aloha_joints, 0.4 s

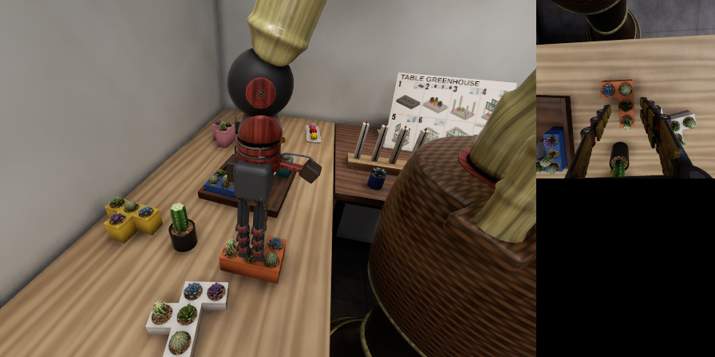R joints -68 13 42 106 0 19 16, 195 408 105, 0 0 -100, -79 61 0, 58. Torso joints 366. Base. Camera -100 534 464, 74 -36 -57, -41 -91 4
[-1.186, 0.221, 0.736, 1.841, 0.005, 0.338, 0.272, 0.44, 0.366, 0.000, 0.000, 0.000]

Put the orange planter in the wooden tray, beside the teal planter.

[-1.186, 0.294, 0.768, 1.795, 0.010, 0.280, 0.268, 0.44, 0.365, 0.000, 0.000, 0.000]
